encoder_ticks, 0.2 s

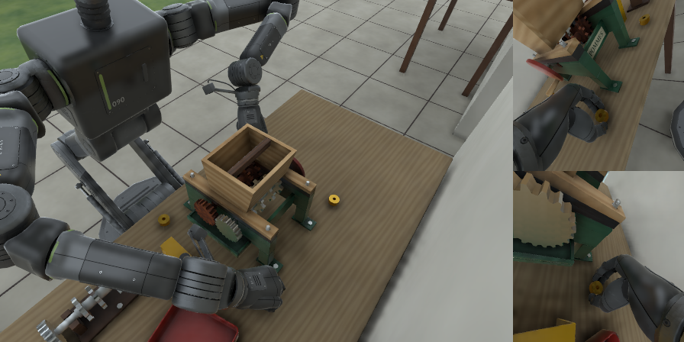R joints 101 32 -102 64 119 -49 -40, 653 -152 797, -1 -1 -100, 50 87 -1, 26, tips 15 26 125, 24 66 125, 5 67 126, -10 43 56, -22 42 51. L joints 115 63 -121 142 51 -47 54, 372 150 798, 0 -1 -100, -77 64 0, 25, tips 14 -27 124, 24 -68 125, 5 -66 125, -10 -43 56, -22 -42 50. Torso joints 176. Base. Camera 781 -344 1455, -39 53 -76, 78 62 3
3197,2418,882,2771,3404,1486,1591,26,15,26,125,24,66,125,5,67,126,-10,43,56,-22,42,51,3361,2770,673,3660,2623,1510,2657,25,14,-27,124,24,-68,125,5,-66,125,-10,-43,56,-22,-42,50,176,0,0,2048

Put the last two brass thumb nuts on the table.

3236,2425,889,2786,3403,1456,1616,37,15,20,125,24,72,125,6,73,126,-10,41,61,-21,40,55,3466,2776,677,3676,2744,1493,2620,34,14,-22,124,24,-72,125,5,-71,125,-10,-42,61,-22,-40,55,174,0,0,2048
